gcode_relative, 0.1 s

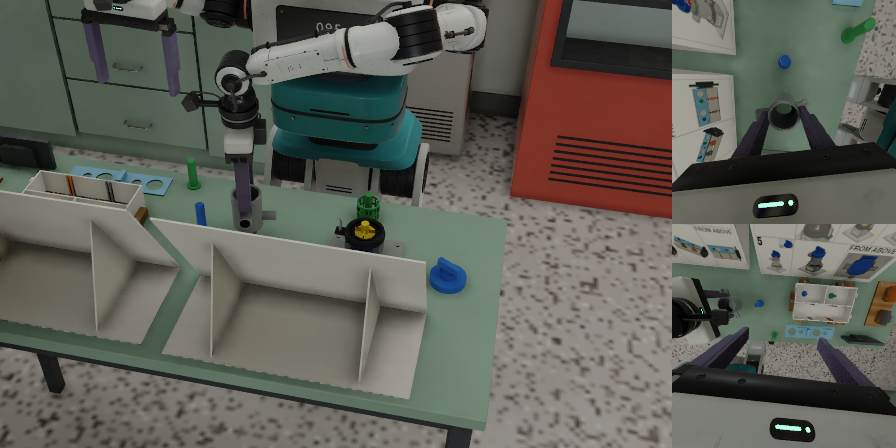R 351 -300 306, 0 0 -100, -7 -100 0, 128. L 376 -107 104, 0 0 -100, -97 -24 0, 57. Base. Camera 1534 313 1085, -74 -16 -65, -22 98 1

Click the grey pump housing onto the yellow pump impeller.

T2 G91 G1 X0.3 Y11.4 Z22.6 A0.0 B-0.1 C2.5 S47.1
